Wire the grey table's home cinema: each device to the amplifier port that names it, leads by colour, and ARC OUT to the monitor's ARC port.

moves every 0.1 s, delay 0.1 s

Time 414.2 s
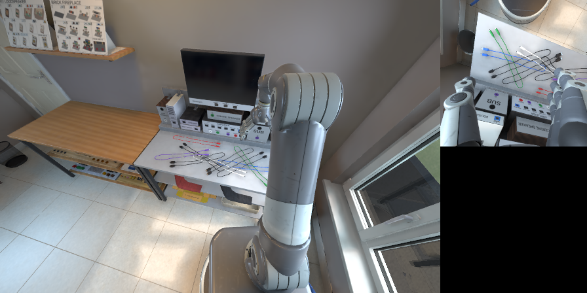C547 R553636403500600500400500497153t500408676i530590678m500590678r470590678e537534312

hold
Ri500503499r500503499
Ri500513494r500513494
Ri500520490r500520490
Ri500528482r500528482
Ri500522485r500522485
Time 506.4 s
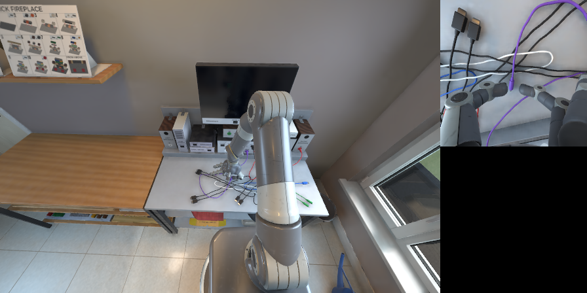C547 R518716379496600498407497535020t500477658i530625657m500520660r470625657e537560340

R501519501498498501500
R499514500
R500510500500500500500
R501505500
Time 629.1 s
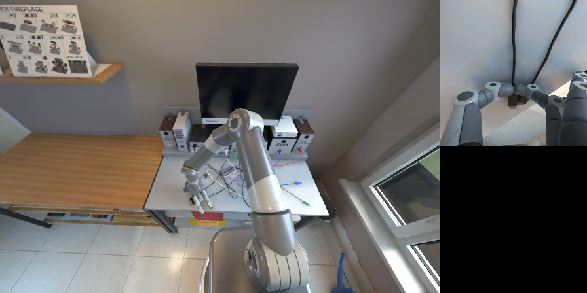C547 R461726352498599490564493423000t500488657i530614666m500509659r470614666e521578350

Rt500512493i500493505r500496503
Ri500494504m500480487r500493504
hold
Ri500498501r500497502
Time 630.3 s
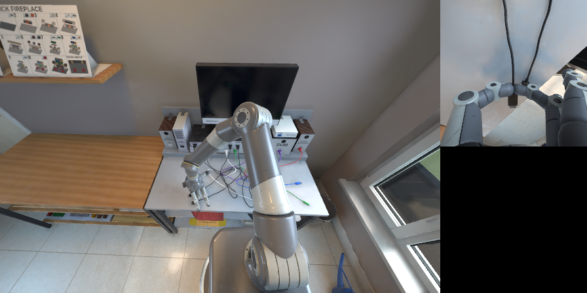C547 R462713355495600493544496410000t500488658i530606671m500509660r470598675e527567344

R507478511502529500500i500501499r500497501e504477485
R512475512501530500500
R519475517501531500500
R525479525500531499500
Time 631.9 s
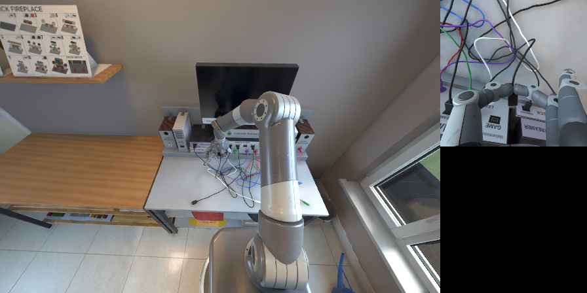C547 R503691408499600502400500490000t500488658i530603674m500509660r470594676e538560340

R504504519500509500500
R502503514
R500502509
hold
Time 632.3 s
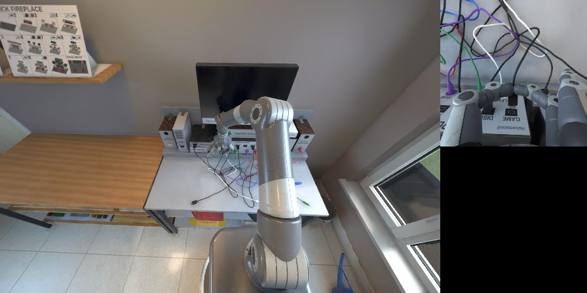C547 R505693416500600501400500502000t500488658i530603674m500509660r470594676e538565343

hold
hold
hold
hold
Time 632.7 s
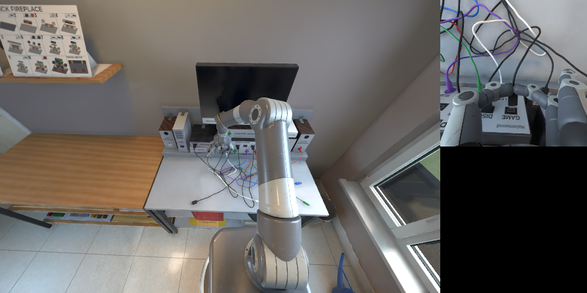C547 R505693417500600502400500502000t500488658i530603674m500509660r470594676e538565344

R502501505498500503500
R503501510496500506500
R504502510496500505500
R501502507
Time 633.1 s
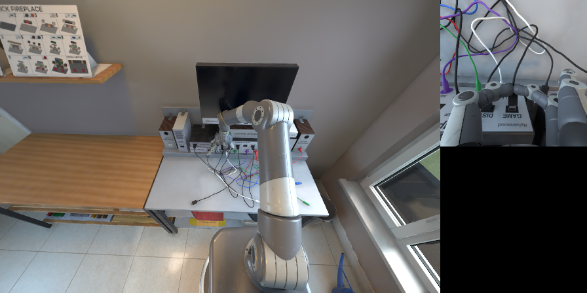C547 R505693420494600497400494502000t500488658i530603674m500509660r470594676e541569346

R499502505
R499503504
R501502505
R501500506
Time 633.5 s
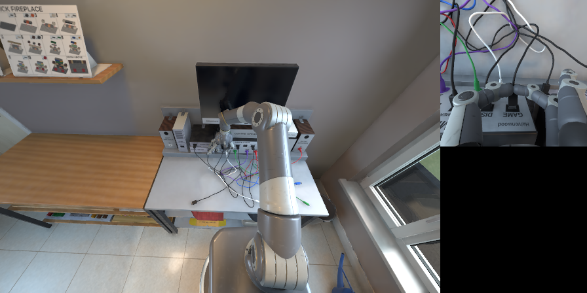C547 R505694422494600497400494502000t500488658i530603674m500509660r470594676e541571347

hold
hold
R499497506t500512493m500481488
R499495509t500510494m500483490
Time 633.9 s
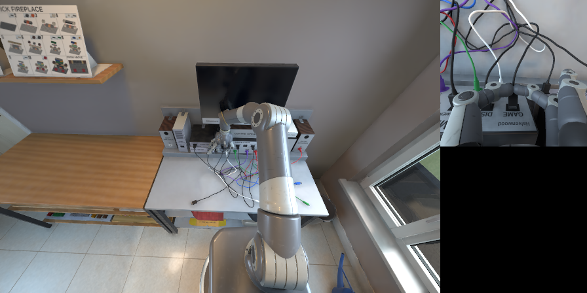C546 R505694423494600497400494502000t500488658i530603674m500509660r470594676e541572348

R500495512t500509495m500485491
R501497516m500486492
R502498516t500508495m500487492
R503498519
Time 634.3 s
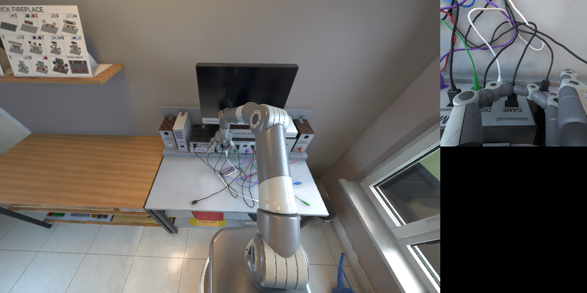C546 R505693425494600496400494503000t500488658i530603674m500509661r470594676e540574350

Rt500508495m500488493
R503498518
Rm500489493
hold
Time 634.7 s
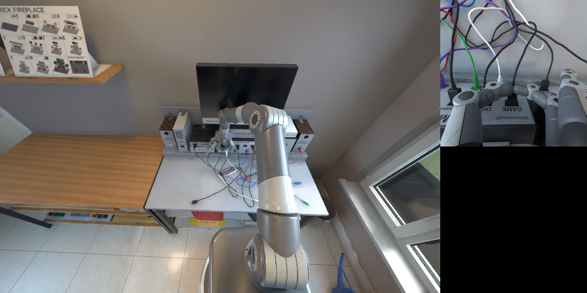C546 R505693426494600496400494503000t500487658i530603674m500509661r470594676e540574350

R503499517t500507496i500506496m500489494r500501500
R502499513501500500500t500504497i500510494m500494496r500506497
R501500509500500500500t500498498i500517488m500502498r500513493
R501500505t500494499i500513490m500507499r500522487
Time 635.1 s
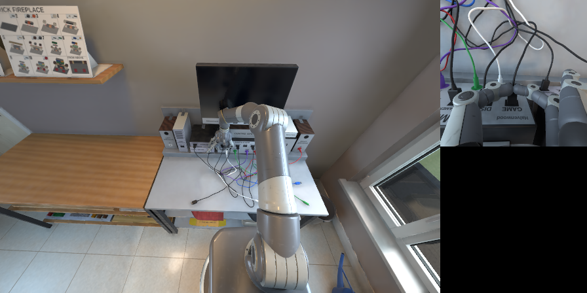C546 R505693425494600496400494503000t500487658i530610669m500509660r470598674e540574350

R500500502499500500500t500493500i500514488m500508500r500525484
R500499501t500493501i500508493m500508501r500521485
R501499501t500494501i500507494m500504501r500514489
R502492497t500495501m500501500r500511490
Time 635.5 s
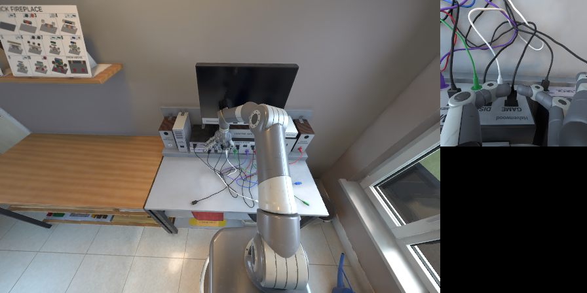C547 R505693424494600495400494503013t500482657i530623658m500517660r470624657e540573349

R501483491500499501500t500492501m500503500r500504496
R498479478500493501500t500495501r500499501
R495480467500487500500t500498500r500497503
R488488459501479500500t500501500
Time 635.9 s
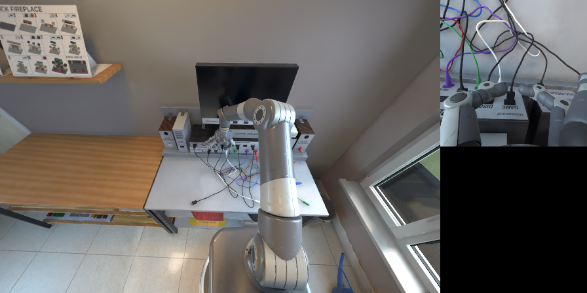C547 R504685415494600495400494492021t500476658i530624657m500520660r470626656e542563342

R483497454501472500500r500499501
R480503452501469500500r500499501
R479505453502468500500
R479507454502468500500
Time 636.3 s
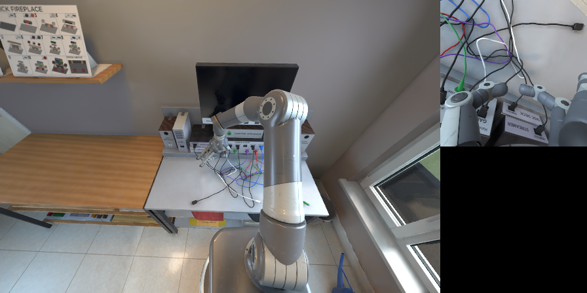C547 R495686395496600496414495449020t500477658i530624657m500520660r470625657e542554335

R479508455501468501500
R478510456501468501500
R478511457501468502500
R478511457501468502500
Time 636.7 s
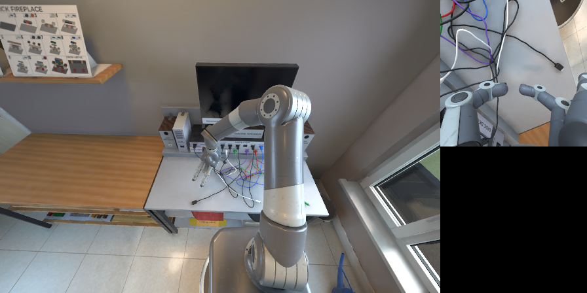C547 R485690375496600497450496413020t500477658i530624657m500520660r470625657e540550332

R478512458501468502500
R477514457501468502500
R478515458501468502500
R479516460500469502500
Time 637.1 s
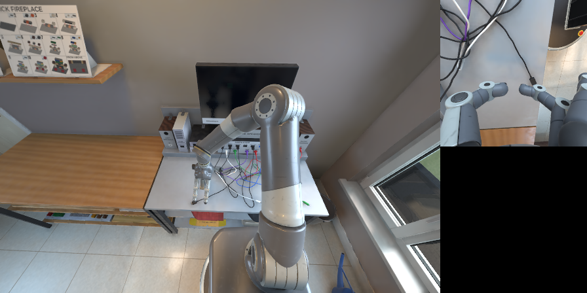C547 R475696356495600497498497400020t500477658i530624657m500520660r470625657e535550332

R481517464500472502500
R487517476500479502500
R493515487499486502500
R498513495499493501500
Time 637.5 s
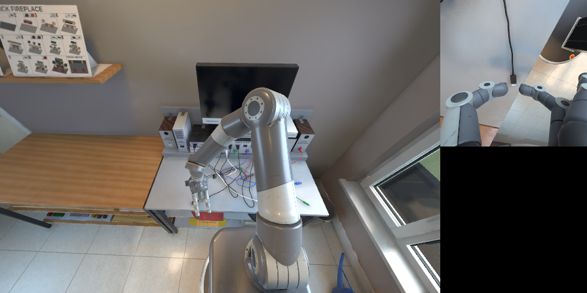C547 R469704345494600495533497406020t500477658i530624657m500520660r470625657e530554335

R500511499
hold
R500502500
Re503502502
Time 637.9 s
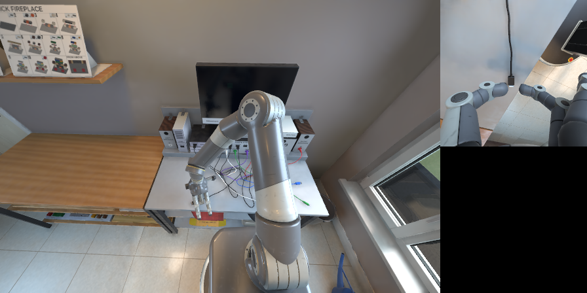C547 R469706345494600495534497406020t500477658i530624657m500520660r470625657e528556337

hold
hold
hold
R498510499500499500500
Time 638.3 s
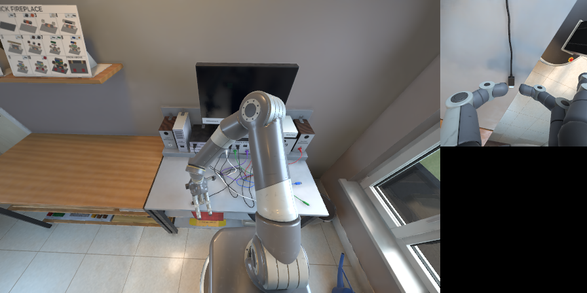C547 R469706345494600495533497406020t500477658i530624657m500520660r470625657e529557337

R496522499500498500500
R494529500500498500500
R494530500501498500500
R496526499
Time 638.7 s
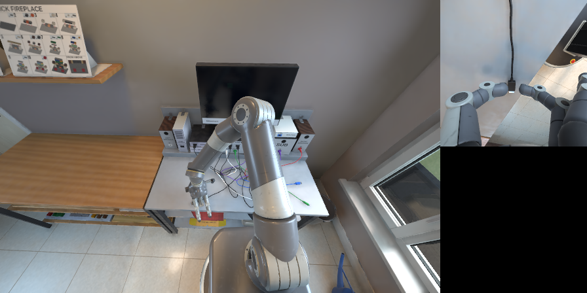C547 R466718344494600495536497407020t500477658i530624657m500520660r470625657e522565342

R498521499
R500515500
R501509501
R501504500
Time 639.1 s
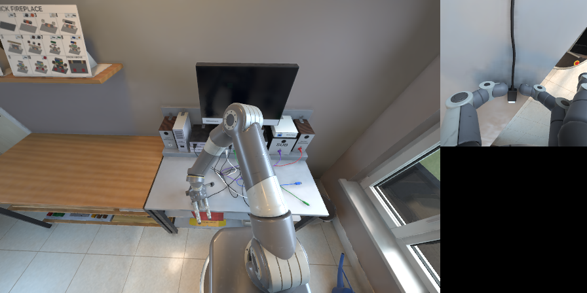C547 R466725344494600495537498407020t500477658i530624657m500520660r470625657e517569344

hold
R500500500
hold
Rt500505500m500495500
hold
Rm500495500
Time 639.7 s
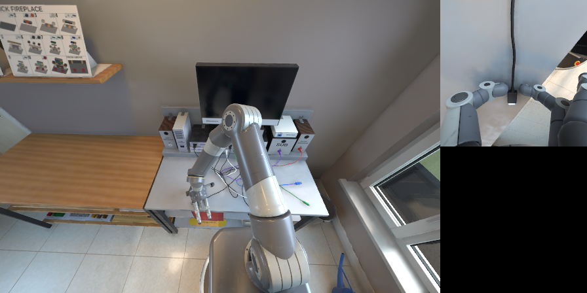C547 R466726344494600495537498407016t500479658i530624657m500518660r470625657e517570344

Rt500504500m500495500
Rt500503500m500495500
Rt500503500m500495500
Rt500504500m500495500
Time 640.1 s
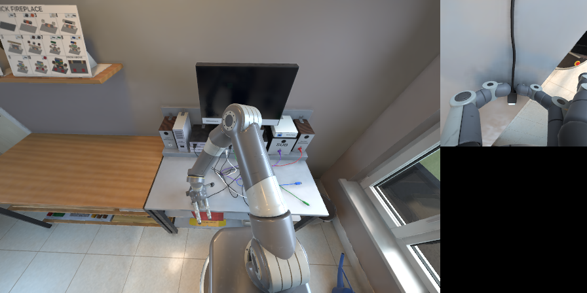C547 R466726344494600495537498407006t500483658i530624657m500513660r470625657e517570344

Rt500504500m500495500
Rt500504500
Rt500504500
Rt500504497i500498502m500493495r500498502
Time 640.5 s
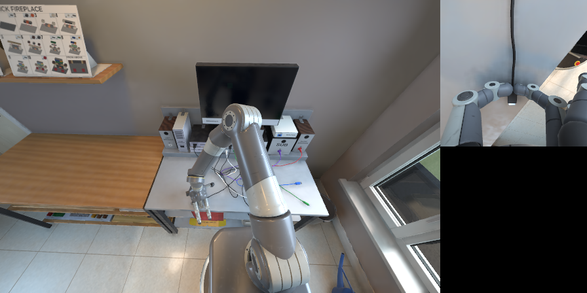C547 R466726344494600495537498407000t500486659i530624657m500509661r470625657e517570344

Rt500508494i500493506m500485490r500495505
Rt500513491m500478485r500491508
Ri500492506r500491507
Ri500492506r500492506
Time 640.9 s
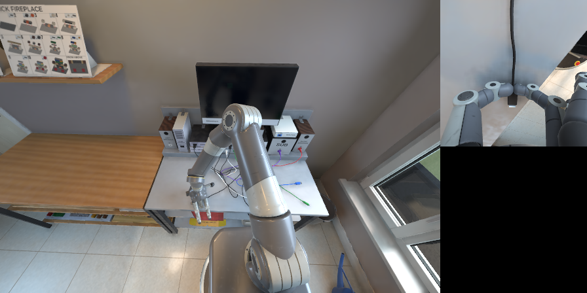C547 R466726344494600495537498407000t500487658i530619662m500508660r470619662e517570344

Ri500492506r500492506
Ri500492505r500492505
R500497500i500492505r500492505
R500491500i500492505r500494504
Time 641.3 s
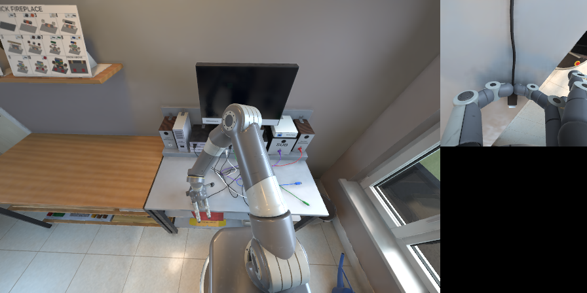C547 R466726344494600495537498407000t500487658i530609669m500508661r470609669e517569344

R497484501500501500500i500492505r500493504
R491480503500504500500i500492504
R480481507500508500500r500497502
R467486511500512500500i500496502r500497501
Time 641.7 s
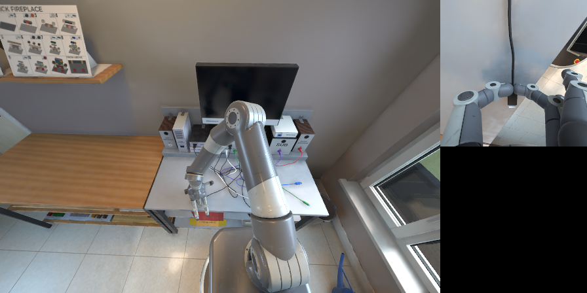C547 R463718346494600496532498405000t500487658i530600674m500508661r470601674e519565342

R460491513500515500500i500496502
R458492513500516500500
R459491513501516500500r500497501
R460491514501516500500r500496502
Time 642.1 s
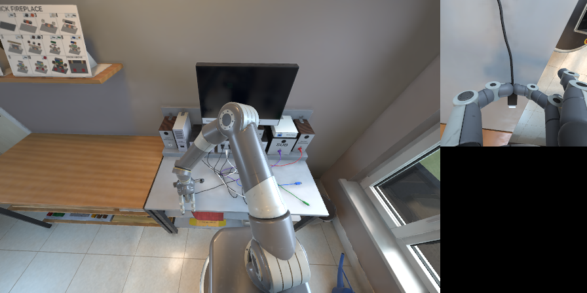C547 R446714351493600497510498400000t500487658i530595676m500508661r470599675e510568341

R462489514501517500500
R465486515501519501500
R475481522501523501500
R490479534500529501500
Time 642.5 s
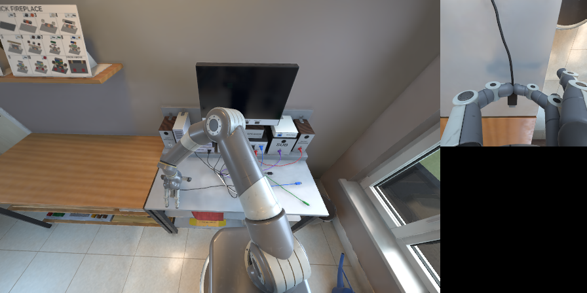C547 R430708358493600500481499402000t500487658i530595676m500508661r470595676e502570339

R498480544500533502500
R500485547500534502500
R500489547500534502500
R499492547501534502500
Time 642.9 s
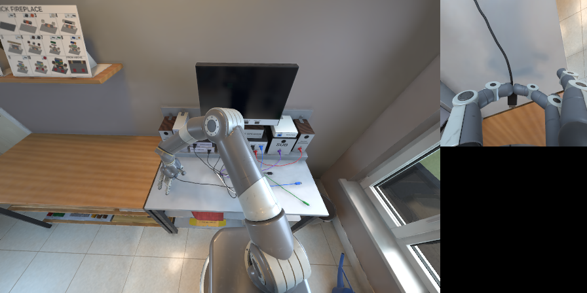C547 R428701378492600504436498424000t500487658i530595676m500508661r470595676e502570340

R500494549501534501500
R500495549501534501500
R499497549502533501500
R499499549502531501500
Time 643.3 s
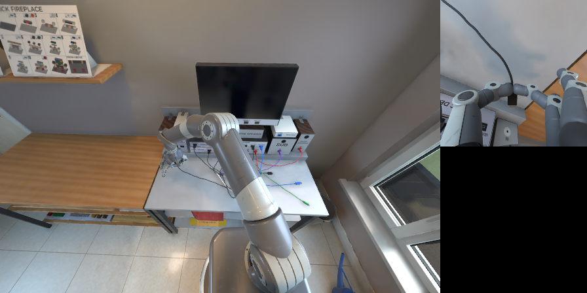C547 R429698400494599509406497467000t500487658i530595676m500508661r470595676e497578341

R500501543501526501500
R501503533501518500500
R500504523502511500500
R500503516
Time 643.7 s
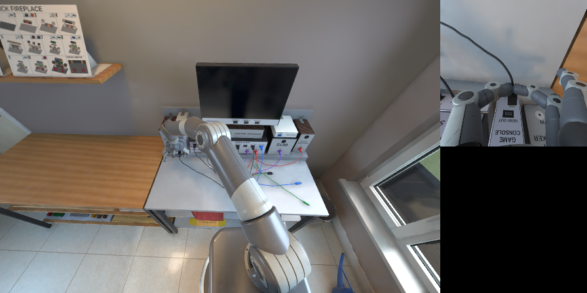C547 R429699417497599511400497502000t500487658i530595676m500508661r470595676e492589344

R500502510
R501501504
hold
hold
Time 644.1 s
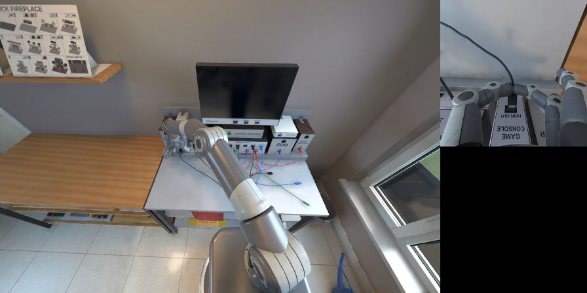C547 R429700420497599513400496504000t500487658i530595676m500508661r470595676e492592344

R500500500
hold
hold
R501501506498501501500
R502503511497501503500
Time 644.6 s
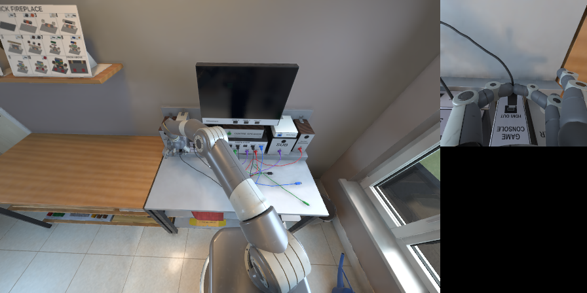C547 R429700421497599512400496504000t500487658i530595676m500508661r470595676e492593345

R502504511497501503500
R501502508
R499502505
R499503505
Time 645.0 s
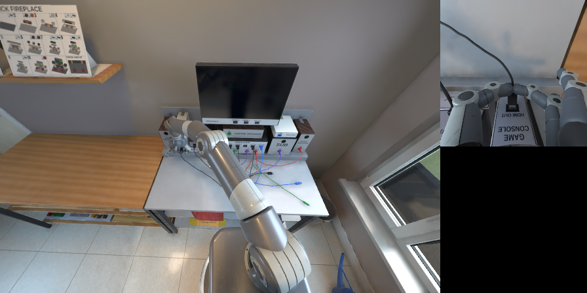C547 R429701425494599509400493505000t500487658i530595676m500508661r470595676e492599347

R500501506
R501499506
hold
hold
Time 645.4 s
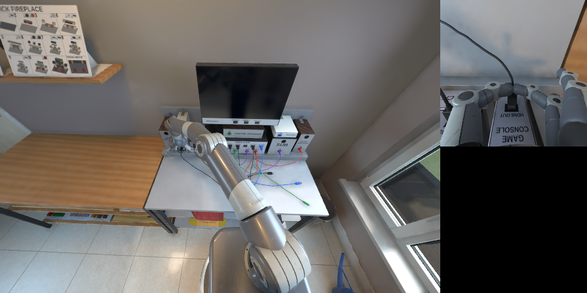C546 R429702426494599508400493505000t500487658i530595676m500508661r470595676e492602347

hold
hold
R501495505t500511493m500482488r500499500
R502493507t500510494m500484490
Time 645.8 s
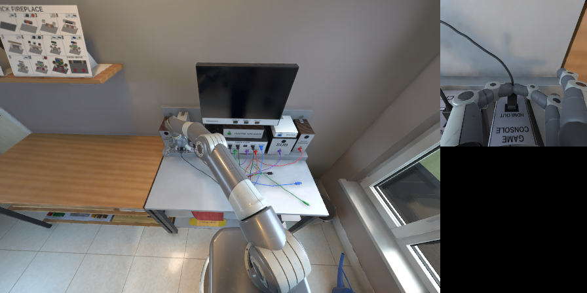C547 R429702426494599508400493505000t500487658i530595676m500508661r470595677e492602347

R503492509t500509495m500485491
R504492512m500486492
R504493515t500508495
R505495518m500487492
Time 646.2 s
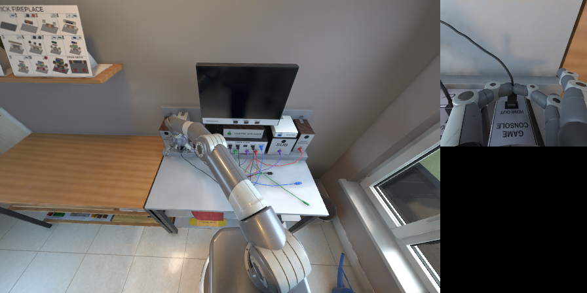C546 R429700428494600507400493506000t500487659i530595676m500508661r470594677e491604347

R506496519
R506496520t500508495
R507497518m500488492
Rm500488493
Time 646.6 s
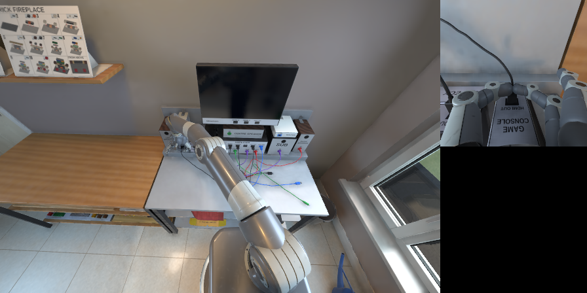C546 R430700430494600507400493506000t500486659i530595676m500508661r470594677e490607348

hold
hold
hold
hold
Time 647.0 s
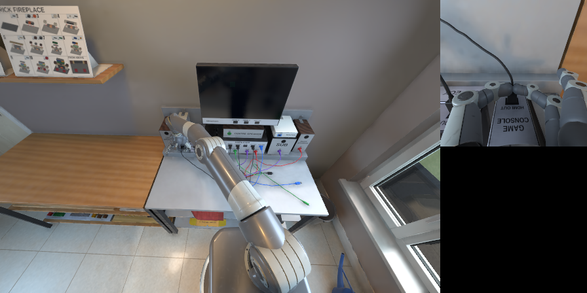C546 R429700430494600508400493506000t500486659i530595676m500508661r470594677e490607348

R505499513501499500500t500507496i500503498m500490494r500504498
R503500508t500502497i500514492m500498496r500515492
R501500504500500500500t500496499i500522487m500506499r500526484
R500500502499500500500t500494499i500521487m500509499r500521487
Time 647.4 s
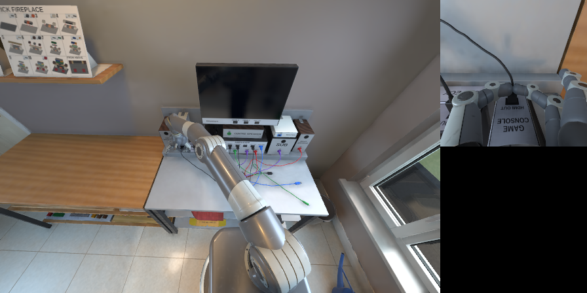C546 R429700428494600508400493507002t500485657i530610668m500510659r470612667e491605347

R501499501t500494500i500516489m500509500r500515489
R501498500t500494501i500511491m500507501r500510492
R500491496m500502500
R501482490t500497500m500502500r500504497
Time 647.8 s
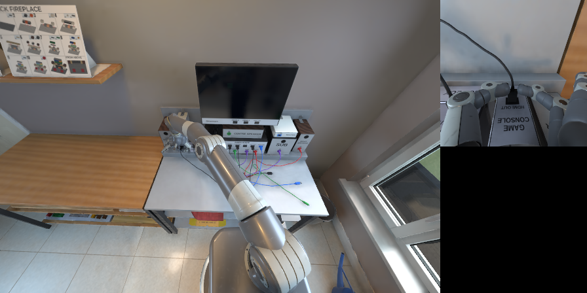C547 R429698427494600508400493506015t500480658i530623658m500518660r470624658e491602346

R508477484t500499500m500501500
R515479479500499501500e524452498
R526483481
R541487485501499502500
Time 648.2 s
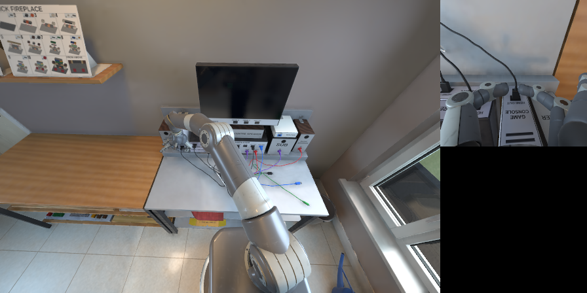C547 R435689420493599508400492505017t500479658i530625657m500519660r470625657e500583345

R552490489501500502500
R555492492501500502500
R554494494500499502500
R554496495500499502500
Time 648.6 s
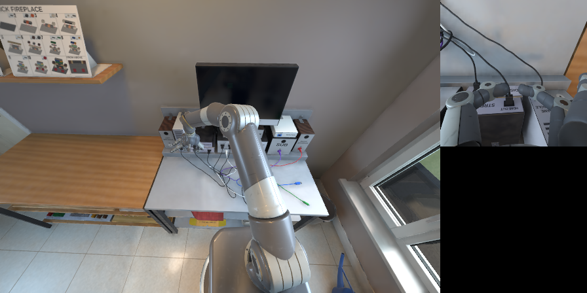C547 R458686415489599511401488504017t500479658i530625657m500519660r470625657e519566342

R554496497501500501500
R555497498501500501500
R554498498501499502500
R554498499501499502500
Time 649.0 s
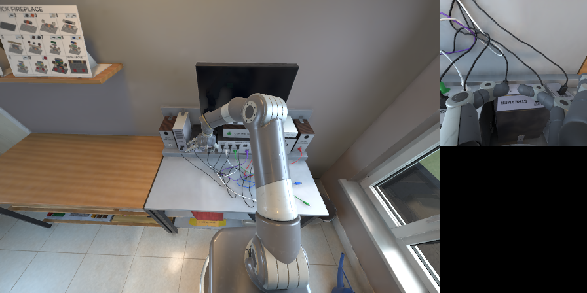C547 R483684414486598513401485503017t500479658i530625657m500519660r470625657e536557338

R554498500501499502500
R554499501501499502500
R554499503501500502500
R555500504501500502500
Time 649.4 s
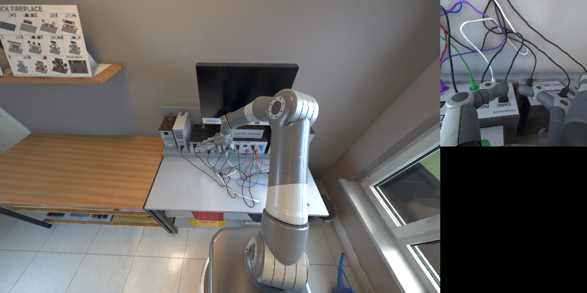C547 R507684414483597515402482501017t500479658i530625657m500519660r470625657e552554334

R553502505501499502500
R550504508501499501500
R541506511501500501500
R526508513501500501500
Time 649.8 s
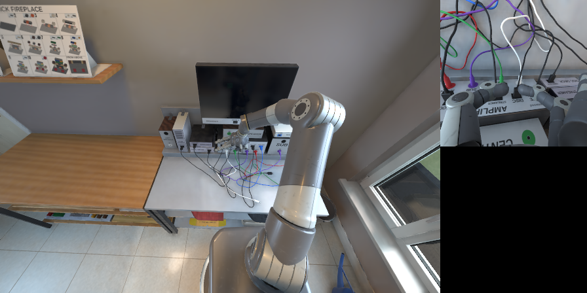C547 R528685417480596517402480500017t500479658i530625657m500519660r470625657e566557332

R514512511
R505514507
R500514504
R499513503
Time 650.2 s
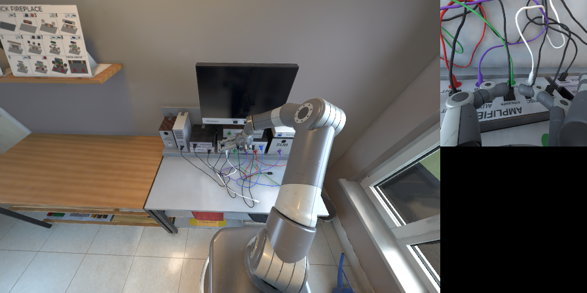C547 R532692421480596517402479500017t500479658i530625657m500519660r470625657e568562335

R500510503
R500505501
hold
hold
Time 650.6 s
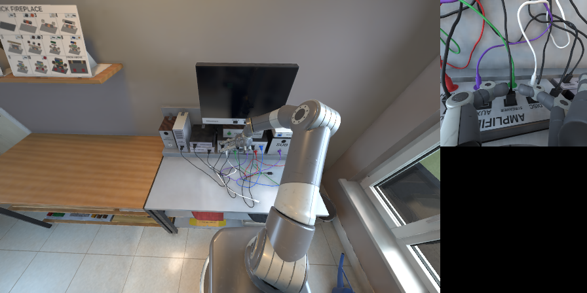C547 R532694422480596517402479500017t500479658i530625657m500519660r470625657e568564337

hold
hold
Rt500505500m500495500
R500499500
Rt500505500m500495500
